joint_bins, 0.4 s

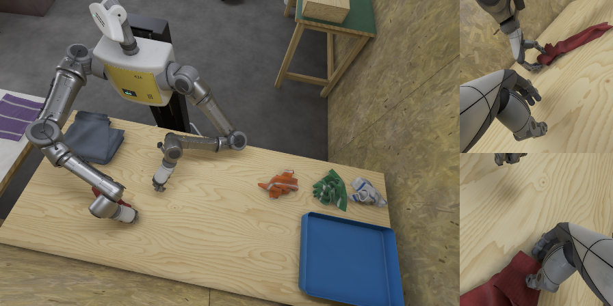R joints 89 17 -95 70 99 -60 -16, 664 51 28, -5 -47 -88, 9 88 -47, 40, tips 14 23 134, 25 79 135, 7 79 135, -11 79 132. L joints 19 50 -37 143 29 -86 45, 485 198 75, 0 0 -100, -93 38 0, 43, tips 14 -21 134, 25 -80 135, 6 -81 135, -11 -81 131. Torso joints 692. Base. Camera 766 507 1150, -43 -1 -90, -17 98 8

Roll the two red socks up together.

128 129 128 129 128 128 130 82 129 132 128 128 125 128 128 124 128 128 124 128 128 128 128 128 128 128 128 106 128 128 128 128 128 128 128 128 128 128 128 128 128 128 128 128
